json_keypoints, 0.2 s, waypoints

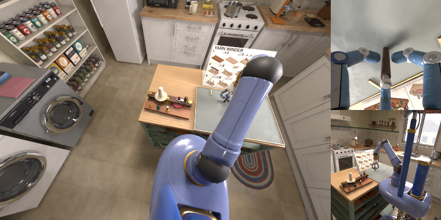R 553 -200 45, 0 0 -100, 94 34 0, 22, tips 0 -19 133, 17 10 132, -16 9 132. Base. Camera 6 163 713, 49 9 -87, 18 -98 0
{"arm": {"points": [553.1, -200.0, 165.1, 533.3, -207.1, 45.1, 572.8, -192.9, 45.1], "thumb": [0.0, -19.1, 132.6], "index": [16.7, 9.8, 132.4], "middle": [-16.2, 8.9, 132.4]}, "base": [0.0, 0.0, 0.000]}

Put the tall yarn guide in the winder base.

{"arm": {"points": [552.9, -199.7, 165.6, 534.9, -206.4, 45.6, 571.4, -193.3, 45.7], "thumb": [0.0, -16.1, 132.6], "index": [14.7, 8.8, 132.4], "middle": [-14.2, 8.0, 132.4]}, "base": [0.0, 0.1, 0.000]}
